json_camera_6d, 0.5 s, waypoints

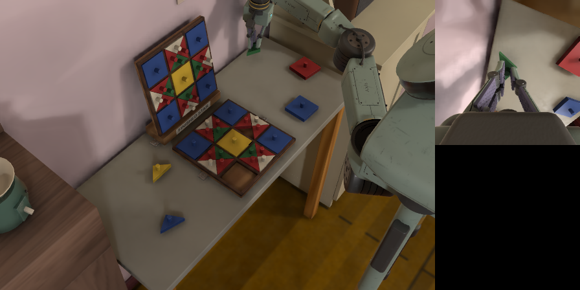R 126 -345 1646, -2 61 79, 92 32 -22, 10. Base. Camera 1133, -1 -63 -77
{"arm": {"position": [0.126, -0.345, 1.646], "rotation": [0.391, -0.728, 0.564, 0.920, 0.321, -0.224], "gripper": 0.010}, "base": [0.000, 0.000, 0.000]}

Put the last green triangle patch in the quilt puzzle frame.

{"arm": {"position": [0.110, -0.232, 1.542], "rotation": [-0.168, -0.769, 0.616, 0.986, -0.120, 0.120], "gripper": 0.000}, "base": [0.000, 0.000, 0.000]}
